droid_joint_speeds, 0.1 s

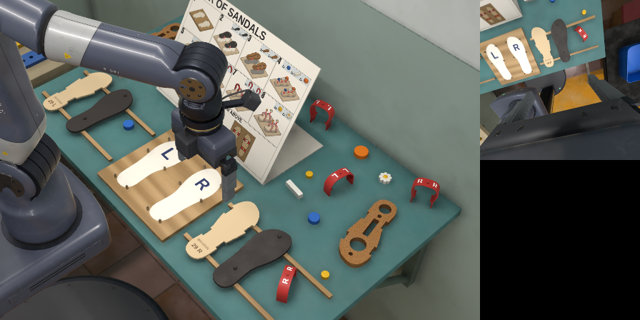R joints 56 9 87 0 84 -56, 264 -298 312, 0 0 -100, 0 -100 0, 109. Torso joints 481. Base. Camera -179 -897 1176, 44 50 -75, 76 -65 0

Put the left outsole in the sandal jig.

[-0.04, 0.21, 0.25, 0.00, -0.47, 0.04, 0.35, 0.000, 0.000, 0.000, 0.00]
